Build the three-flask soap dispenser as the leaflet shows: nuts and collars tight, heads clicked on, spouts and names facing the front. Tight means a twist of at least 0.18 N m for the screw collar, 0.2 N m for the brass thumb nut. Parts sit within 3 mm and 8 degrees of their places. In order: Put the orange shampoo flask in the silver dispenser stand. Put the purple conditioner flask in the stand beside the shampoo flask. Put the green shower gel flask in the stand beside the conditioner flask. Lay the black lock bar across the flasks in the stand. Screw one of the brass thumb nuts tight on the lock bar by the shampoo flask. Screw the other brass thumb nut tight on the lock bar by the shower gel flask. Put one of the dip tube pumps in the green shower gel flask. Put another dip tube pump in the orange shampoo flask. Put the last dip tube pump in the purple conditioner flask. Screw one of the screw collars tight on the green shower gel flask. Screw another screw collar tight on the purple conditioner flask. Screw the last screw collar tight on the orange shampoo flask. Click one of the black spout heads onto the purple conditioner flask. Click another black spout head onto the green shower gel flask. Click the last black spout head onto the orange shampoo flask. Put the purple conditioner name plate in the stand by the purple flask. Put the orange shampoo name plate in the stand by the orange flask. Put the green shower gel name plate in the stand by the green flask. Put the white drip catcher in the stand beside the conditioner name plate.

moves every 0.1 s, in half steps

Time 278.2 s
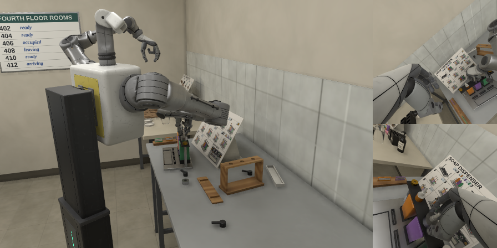C517 R494636648500600499571500570023t514526634i528568636m506563634r489547561e532587561 L447537693500600500401500489033t514474634i525425636m507425635r489456571e345516662

Rt506543482
R499498498500500500500t506543482
Rt506543482
Rt506542482i494476490
R498498500t506542482
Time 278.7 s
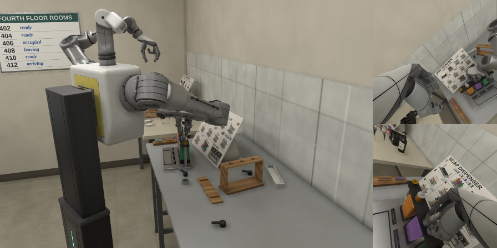C517 R494636648501600499570500571023t515526634i528568636m507563634r489547560e532586561 L447538693500600499401500489033t514474634i525425636m507425635r489456571e345516662

R501498496500500500500t506542482
Rt506542482
R499498498t506542482
Rt506542482i492475489
R501498496500500500500t506542483
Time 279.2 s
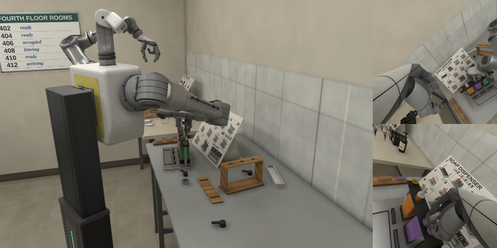C517 R494636648501600500570500572023t515527634i526570636m507563634r489547560e532586560 L447538693500600500401500489033t514474634i525425636m507425635r489456571e345516662

Rt506542483
Rt506541482m499490495
R499498498t506541483i499475490m499491496
Rt506541483
R498498500500502500500t503524493i500485496m500495498
R495498505502506500500t500502500i499498500m501500500
R494498509502508500500t500499500i499500500m500501500
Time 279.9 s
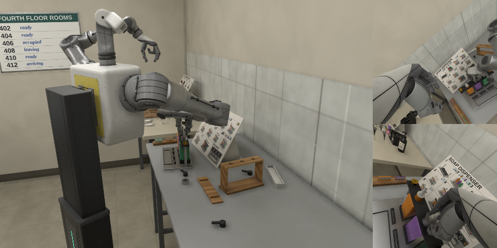C517 R494636648501600500571500570024t514526634i523570636m507562634r489547560e532587561 L447537693500600500401500489033t514474634i525425636m507425635r489456571e345516662

Ri499501500m500501500
Rt500502499i500502500m500502500
Rt500502499i500502500m500502500
Rt500500499i499505500m500505500
Rt500499500i501508500m500514501r500498505
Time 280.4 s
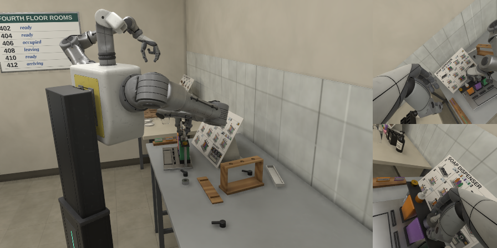C517 R493637649501600500572499569032t514521634i522573636m506566634r489547560e531587562 L447538693500600499401500489033t514474634i525425636m507425635r489456571e345516662

Rt500498500i502509500m500519501
Ri503506499m500512501r500499506
Ri502502499r500499506
Rt500501500m500499501r500499505
Ri501500500r500499504
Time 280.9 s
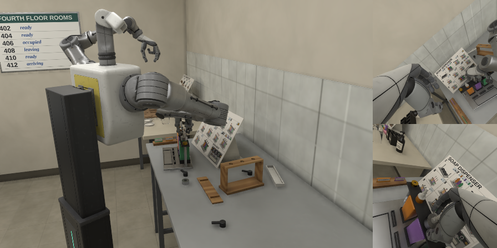C517 R493637649501600500572499569046t513519634i525581635m506582635r489544569e531587562 L447538693500600500401500489033t514474634i525425636m507425635r489456571e345516662

hold
hold
hold
R502472492500498502500t500497500i500503500m500503500
R505446487500494502500t499494500i500507500m500507500
R510432476500484500500t498491499i500510500m500510499
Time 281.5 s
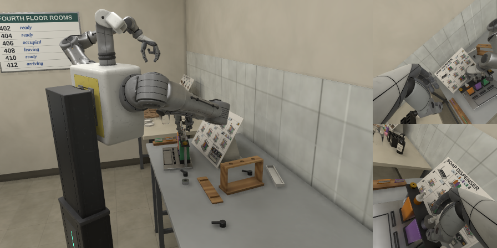C517 R494631648500600500571500570050t513517634i526584635m506584636r489544571e533585561 L447538693500600499401500489033t514474634i525425636m507425635r489456571e345516662

R515428463500474500500t498489499i500511500m500511499e550456471
R525422440498456500500t499492500i500508500m500508500
R534418422498442500500
R541430411500434502500
R543446408500430502500
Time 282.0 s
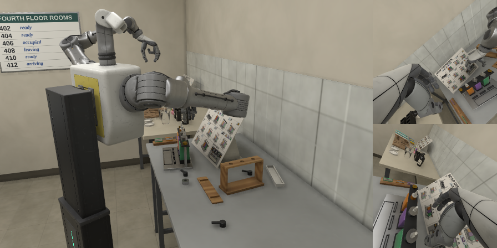C517 R501612633501600500536499593072t511507634i526595635m507595636r489544571e552572543 L447538693500600499401500489033t514474634i525425636m507425635r489456571e345516662

R541468407500428502500e570448369
R539484409500428502500e555448369
R527494408498430501500e540454380
R511498406497430503500
R490500407499430504500
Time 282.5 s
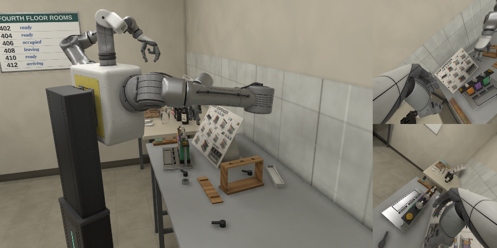C517 R509608611501600500478500597072t511507634i526595635m506595636r489544571e566560511 L447538693500600499401500489033t514474634i525425636m507425635r489456571e345516662

R476506407500430502500
R467530409498432501500
R463558417497436503500
R469588433497448503500
R478608447500460502500
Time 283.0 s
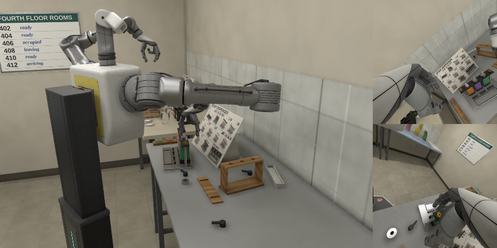C517 R501619587500600501423500564072t511507634i526595635m506595636r489544571e567557498 L447537693500600500401500489033t514474634i525425636m507425635r489456571e345516662

R483618453500466502500
R482618454498468501500e491554502
R482614456498470500500
R483606459500470500500
R486590464500476500500
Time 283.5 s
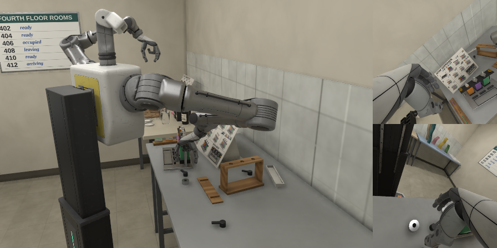C517 R497650576500600500408500538072t511507634i526595635m506595636r489544571e564573498 L447538693500600500401500489033t514474634i525425636m507425635r489456571e345516662

R488570472500482500500
R492546482500486500500
R495528486500492500500
R498510491500496498500
R499502496
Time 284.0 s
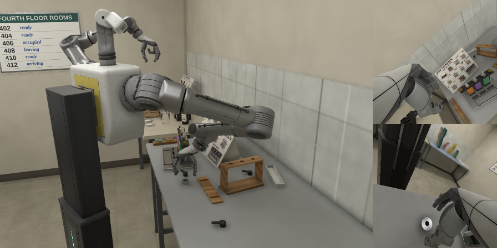C517 R495662572500600500404500528072t511507634i526595635m506595636r489544571e562579499 L447538693500600500401500489033t514474634i525425636m507425635r489456571e345516662

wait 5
R500500498
hold
hold
hold
R500514498t501503500i500496500m500497500
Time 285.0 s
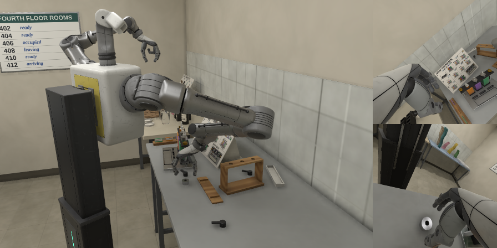C517 R495662572500600500404500528072t511507634i526595635m506595636r489544571e562579499 L447538693500600500401500489033t514474634i525425636m507425635r489456571e345516662

R500532498t501505500i500495500m500495500
R500538498i500495500
R500534498502502500500t501504500i500495500m500495500
R499524498t501504500i500495500m500495500
R499518498t501504500i500495500m500495500
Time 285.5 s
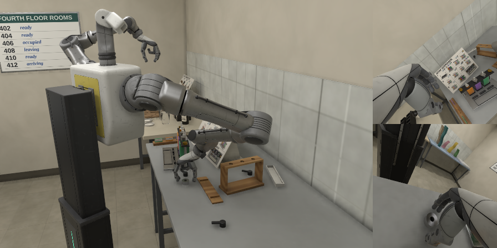C517 R496671572500600500404500528059t512513634i526587635m506588636r489544571e560584499 L447538693500600500401500489033t514474634i525425636m507425635r489456571e345516662

Rt501504500i500495500m500495500
Rt501504500i500495500m500495500
Rt501504500i500495500m500494500
Rt501504500i500495500m500494500
Rt501504500i500495500m500494500
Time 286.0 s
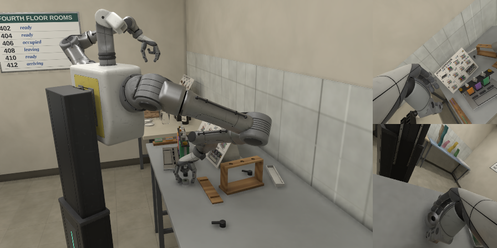C517 R496672572500600500404500528046t513518634i526581635m506581636r489544571e560585499 L447538693500600500401500489033t514474634i525425636m507425635r489456571e345516662

Rt501504500i500495500m500494500
Rt501504500i500495500m500494500
Rt501504500i500495500m500494500
Rt501504500i500495500m500494499
Rt501504500i500495500m500494499
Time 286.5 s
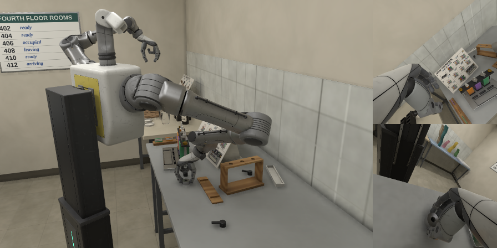C517 R496672572500600500404500528031t514524634i526572635m506571636r489544571e560585499 L447538693500600500401500489033t514474634i525425636m507425635r489456571e345516662

Rt500499500i500495500m500495500
Rt500506499i499498499m500498499r500500499
Rt501514497i499496498m500496498r500500497
Rt502522495i499494498m500494497
Rt502519496i499492498m500493497r500500497
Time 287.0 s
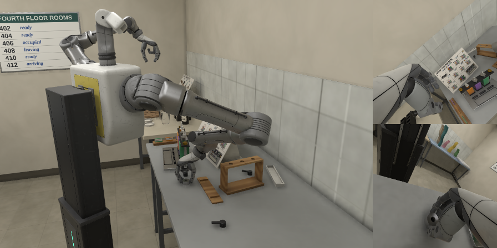C517 R496672572500600500404500528028t515526634i526571635m507569635r489544569e560585499 L447538693500600500401500489033t514474634i525425636m507425635r489456571e345516662

Rt501518496i499490498m500491497r500500497
Rt501517496m500490496r500500497
Rt501518495r500500497
Rt501518495r500501497
R500496498t501518495r500501497
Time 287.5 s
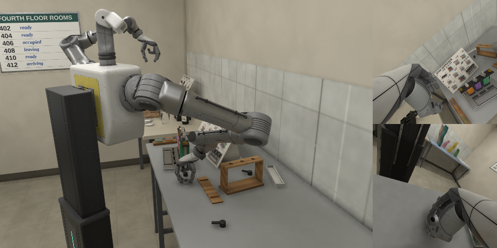C517 R496672572500600500404500528028t515526634i526571636m507569635r489544564e560585499 L447538693500600500401500489033t514474634i525425636m507425635r489456571e345516662

R500476500t501518495r500501497
R501450506500502500500t501518496
R500422518500508500500t501518496r500501498
R501402531500512500500t501518496
R501390537500512500500t501518496m499491497r499501499e517440523
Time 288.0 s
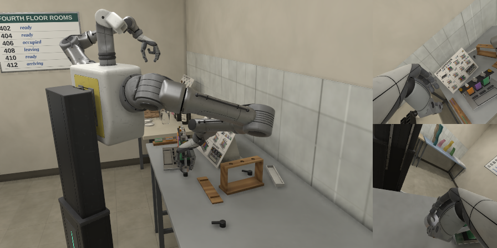C517 R496653578500600500406500534028t515526634i526570636m507569635r489546561e563577500 L447538693500600500401500489033t514474634i525425636m507425635r489456571e345516662

R503384540500514500500t501519495e518428525
R502382542500516502500t501519495e514430528
R500382543500516502500t501519495r500501500
R500386549500518500500t501518495
R503400563500522500500t501518495
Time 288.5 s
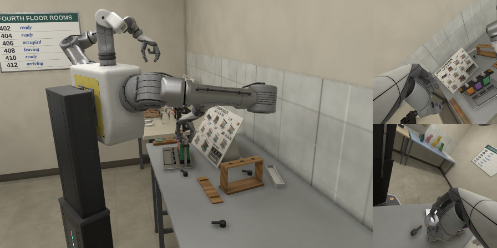C517 R496623591500600500413500548027t515526634i526571636m506569635r489547560e566559507 L447538693500600500401500489033t514474634i525425636m507425635r489456571e345516662

R503436587500530502500t501518495
R503472612500538502500t501518496
R505494623500542500500t501518496
R506500625502542499500t501518496
R506500625502542499500t501518496
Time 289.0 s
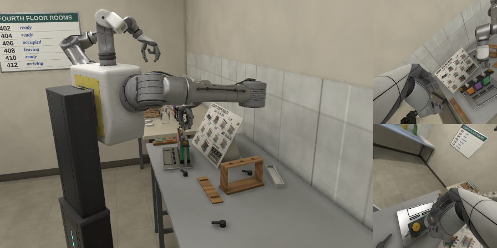C517 R497617622499600499435500576028t515526634i526570636m506569635r489547560e562559527 L447538693500600500401500489033t514474634i525425636m507425635r489456571e345516662

R505500623502544499500t501519495
R505500623504544499500t501519495
R505500623504544499500t501518496
R507500623502544499500t501518496e443514591
R505502621502542499500t501518496e437510589
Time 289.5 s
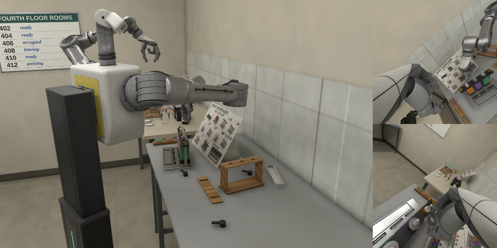C517 R498617656498600498469501595028t515526634i526570636m506569635r489547560e550563551 L447538693500600500401500489033t514474634i525425636m507425635r489456571e345516662

R500504607505538497500t501519496e435512581
R491508586505534497500t501519495
R473516543505522497500t501519495
R461524501502510499500t501518495
R466520481502504499500t501518495
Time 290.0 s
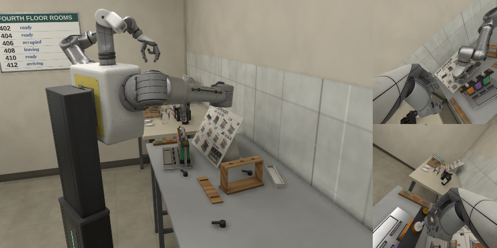C517 R492620670498600499490500599027t515526634i526571636m506569635r489547560e537567565 L447538693500600500401500489033t514474634i525425636m507425635r489456571e345515662

R475512484t501518496
R488508491502500499500t501518496
Rt501518496
Rt501518496
Rt501518496
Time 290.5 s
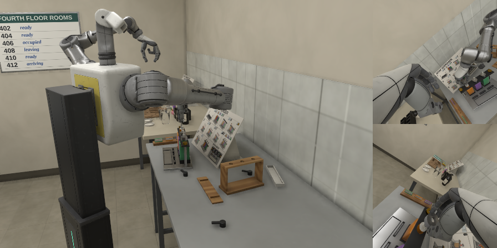C517 R490622669499600501490499599028t514526634i526570636m506569635r489547560e536570564 L447538693500600499401500489033t514474634i525425636m507425635r489456571e345515662

Rt501518496
Rt501519495
R499496494t501519495
Rt501518495
Rt501518496i498490497
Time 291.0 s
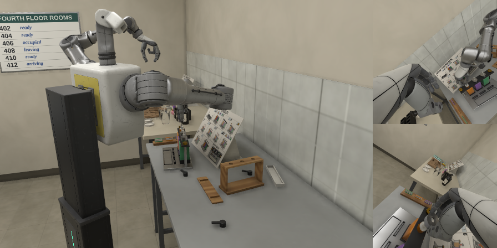C517 R490622668499600501490499599027t515526634i526571636m506569635r489547560e537570564 L447538693500600500401500489033t514474634i525425636m507425635r489456571e345515662

R501498496t501518496
Rt501518496
Rt501519495m500492497
R499506496t501519495
R499522496t501519495
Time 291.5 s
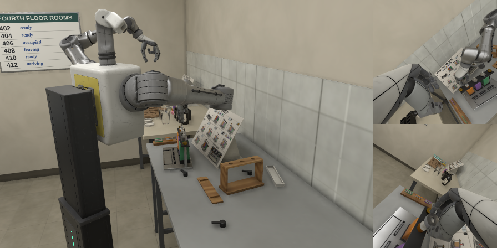C517 R490622668499600501490499599028t514526634i526570635m506568635r489547560e537570564 L447538693500600500401500489033t514474634i525425636m507425635r489456571e345515662

R501532496t501519495
R501534496t501519495
R501530496t501519495
R501522496t501519495
R499512496t501519495
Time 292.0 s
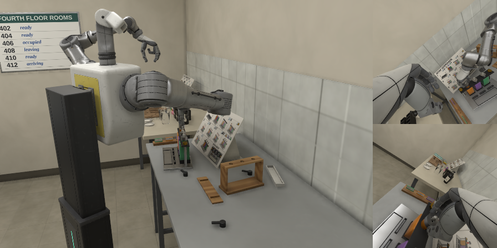C517 R491631668499600500490499599028t514526634i526570635m507569635r489547560e535575563 L447538693500600500401500489033t514474634i525425636m507425635r489456571e345515662

Rt501519495
Rt501519495
Rt501519495
Rt501519495
Rt501519495
Rt501519495
R499498498t501519495
Rt500519495
Rt500519495
Rt500519495
Rt500519495
Rt500519495
Rt500519495
R500500498t500519495
R500502498t500519495i499491497
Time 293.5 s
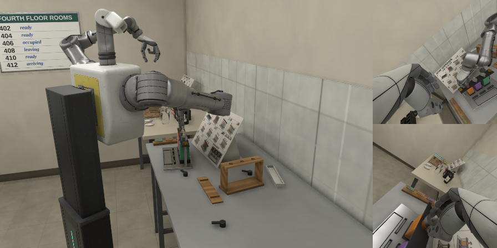C517 R490632668499600501490499599028t514526634i526570635m507569635r489547560e535576563 L447538693500600500401500489033t514474634i525425636m507425635r489456571e345515662

R499502496t500519495
R499502496t500519495
R501502496t500518495
R499504496t500518496
R499506496t500518496
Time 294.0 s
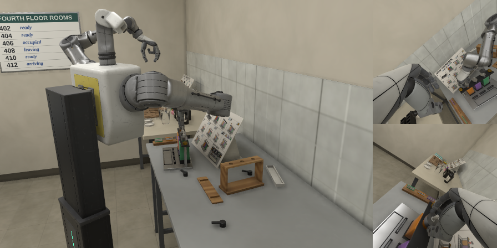C517 R490633668499600501490499599028t515526634i526570635m507569635r489547560e535577563 L447538693500600500401500489033t514474634i525425636m507425635r489456571e345515662

R499506498t500518496
R500506498t500519496
R501504496t500519495
Rt500519495
Rt500519495
Rt500518495
Rt500514497i499493498m500494498
Rt500505499i500498499m500498499
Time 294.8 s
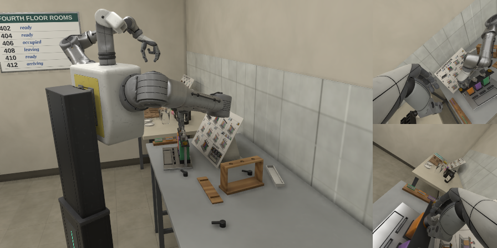C517 R490634668499600501490499599028t514526634i526571635m507569636r489547560e534578563 L447538693500600500401500489033t514474634i525425636m507425635r489456571e345515662

R499500498498500500500t500499500i500501500m500501500
R493502494
R485504492t500499500i500501500m500501500e494498507
R481502485i500501500m500501500
R484498480t500497500i500503500m500502500
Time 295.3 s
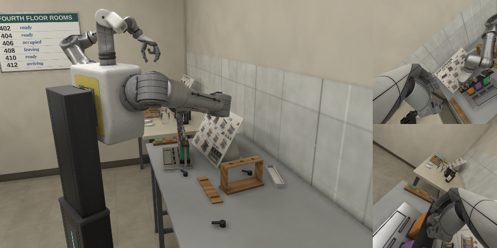C517 R488635667499600500490500600034t514524634i526573635m506575636r489547560e534578563 L447538693500600499401500489033t514474634i525425636m507425635r489456571e345516662

R508498477t499496500i500504500m500502499
R530500481t500498500
R545500495m500496498
R549500508t500502500m500493498
R534498521t500501500i498493499
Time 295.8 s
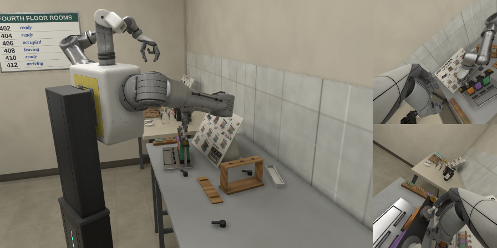C517 R497635667499600500490500599038t514522634i526578635m506574635r489547560e537577560 L447537693500600500401500489033t514474634i525425636m507425635r489456571e344516662

R508498527m500499500
R476496521500500498500t500501500i499500500m500504501r500498504
R456496512r500499505
R448496495i500502500r500499506
R453496482t500502500r500499506e490506506
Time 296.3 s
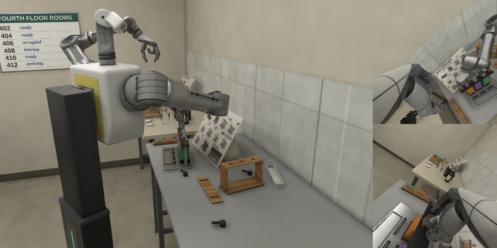C517 R489635670500600499490501599043t513518635i525577635m506577636r489545566e533577565 L447538693500600499401500489033t514474634i525425636m507425635r489456571e345516662

R470498472e503506495
R494498468t501506500r500498503e514504485
R521500472t500502500
R544498482
R552500496t500499500m500497499
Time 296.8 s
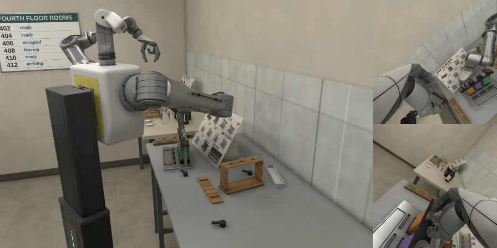C517 R492635665500600500489500599041t514524634i527583635m507580636r489543570e537578561 L447538693500600499401500489033t514474634i525425636m507425635r489456571e345516662

R551500509
R530500520i499494500
R506496526r500500501
R476496523i500499500
R456496512i500501500
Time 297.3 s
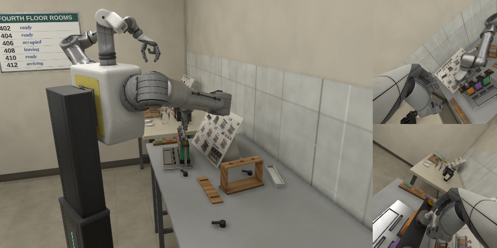C517 R494635671499600499490501599037t514524634i526577635m507578635r489543571e534576564 L447538693500600500401500489033t514474634i525425636m507425635r489456571e345516662

R450498494
R451496480
R468498471t501506499e501506496
R493498469t501506499e514502487
R523498473t500502500e521498481
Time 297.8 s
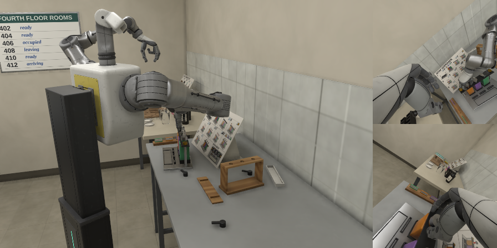C517 R487635666500600500490500599038t514524634i526578635m507579636r489543571e534578564 L447538693500600499401500489033t514474634i525425636m507425635r489456571e345516662

R542500481e522496479
R552500496t500499500e515490489
R551500509m500496499e506488499
R532500520i499494500
R504496526
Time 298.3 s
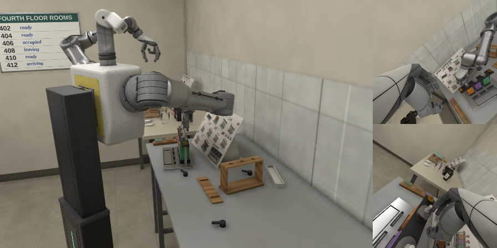C517 R497635668499600500490500599037t514524634i526577636m507577635r489543571e537576561 L447537693500600500401500489033t514474634i525425636m507425635r489456571e345516662

R474496520i500499500
R456498510i500501500
R450498496m500501500
R453498482
R468498471t501506500
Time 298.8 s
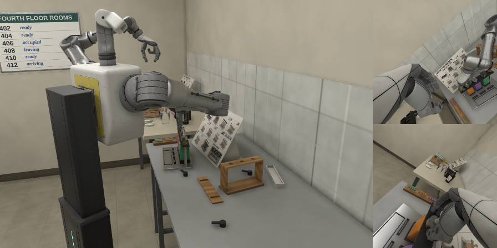C517 R487635669500600500490500599041t514521634i526578636m507578635r489543571e533577565 L447538693500600500401500489033t514474634i525425636m507425635r489456571e345516662

R493498469t501506500
R521498472t500502500
R542500481
R552500496t500499500m500497500e517484488
R553500511m499495499
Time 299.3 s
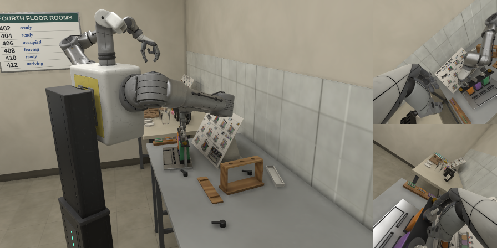C517 R494635666500600500490500599040t514524634i526582636m507578635r489543571e537577561 L447538693500600500401500489033t514474634i525425636m507425635r489456571e345516662

R532500520i499494499
R504496526m500499500
R476496521i500499500m500501500
R456498510
R450498496i500501500
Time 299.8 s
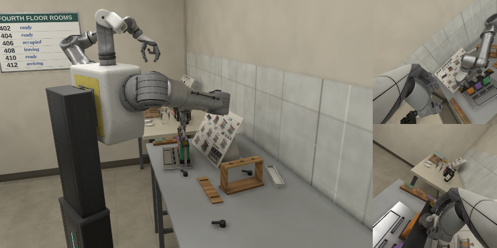C517 R492635671500600499490501599042t513520635i526577636m507578635r489543571e533576565 L447538693500600499401500489033t514474634i525425636m507425635r489456571e345516662

R455496483
R480498481t501506499
R512498484t501507499
R519498490
Rt500501500
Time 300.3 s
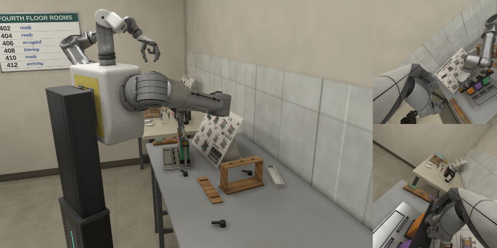C517 R490635668500600500490500599037t514525634i526578635m507578635r489543571e534577564 L447538693500600500401500489033t514474634i525425636m507425635r489456571e345516662

hold
Rt500499500
hold
R494500492
R482502483
R491504479
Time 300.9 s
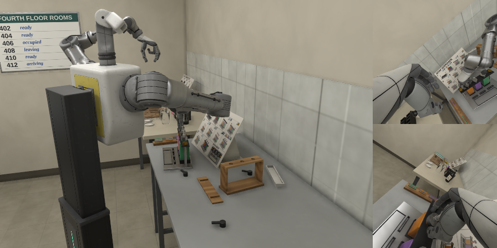C517 R488636667500600500490500599038t514524634i526578635m506578635r489543571e534578563 L447538693500600500401500489033t514474634i525425636m507425635r489456571e345516662

R519500480
R544500490e517488488
R550500504500500500500m500496500e511482497
R544500515i499494500m500497500
R519498523m500499500
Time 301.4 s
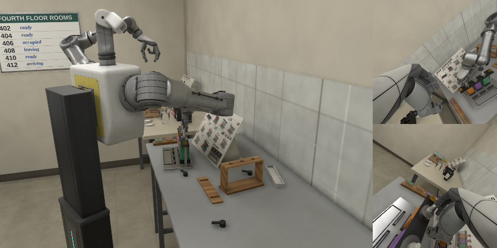C517 R497636667500600500490500599038t514524634i526578636m507578635r489543571e538576561 L447538693500600500401500489033t514474634i525425636m507425635r489456571e345516662

R490496524i500499500
R465496518
R450498504
R450498488
R459498475
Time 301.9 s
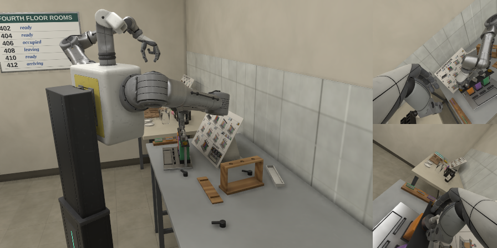C517 R489636670500600500490500599043t513518634i526577636m507577635r489543571e533577565 L447538693500600499401500489033t514474634i525425636m507425635r489456571e345516662

R479498470t501507500
R507498471t501505500
R533498475t500501500
R548500487
R553500503e512484495
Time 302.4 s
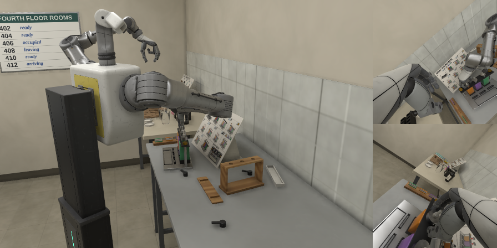C517 R492636665500600500489500599040t514525634i527582636m507579636r489543571e537578561 L447538693500600499401500489033t514474634i525425636m507425635r489456571e345516662

R544500515t500499500
R518498525i499495499
R490496524i500499500
R465496518
R452498503
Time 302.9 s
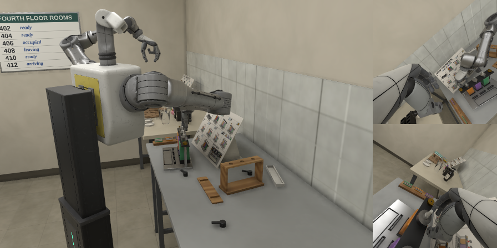C517 R494636671500600500490500599037t514524634i526577636m507578635r489543571e534576565 L447538693500600500401500489033t514474634i525425636m507425635r489456571e345516662

R450498488
R459498475
R479498470t501507500
R508498469t501505500
R533498475t500501500
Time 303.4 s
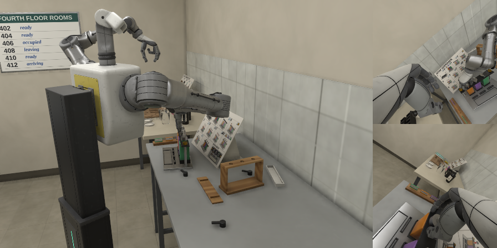C517 R487636666500600500490500599037t514525634i526577636m507579636r489543571e535578563 L447538693500600500401500489033t514474634i525425636m507425635r489456571e345516662

R550498490e520488484
R553500503e511482497
R544500515
R518498525i499495499
R489496526i499499500
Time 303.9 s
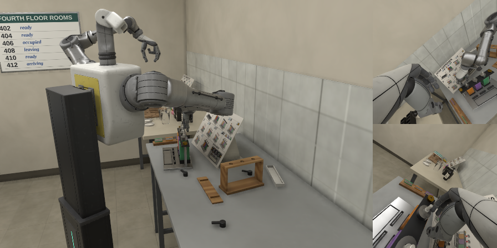C517 R498636668499600500490500599037t514524634i526577636m507578635r489543571e536575562 L447537693500600500401500489033t514474634i525425636m507425635r489456571e345516662

R465496518
R452498503i500501500
R450498488
R462498478
R496496483t501507499
